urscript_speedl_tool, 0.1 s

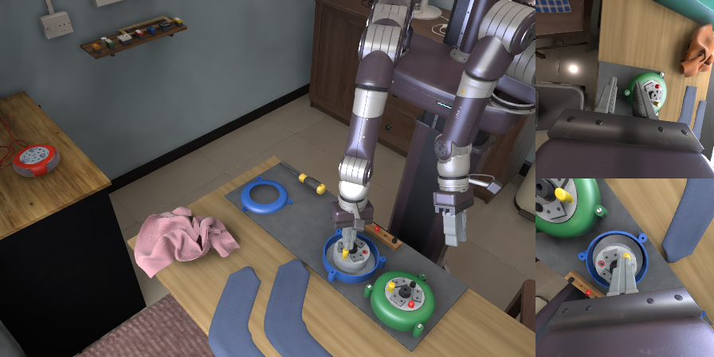R 205 867 723, 2 99 -14, -98 -1 -19, 0. L 452 808 688, 11 85 -51, -75 -26 -61, 29. Base. Camera 976, 0 67 75, 100 0 0

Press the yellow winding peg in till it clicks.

speedl(in_tool([-0.001, 0.004, 0.008, 0.09, -0.59, -0.20]), a=5) # right
rq_move(255) # right
speedl(in_tool([0.000, 0.000, 0.000, 0.00, 0.00, 0.00]), a=5) # left
rq_move(175) # left
set_base([0.000, 0.000, 0.00])
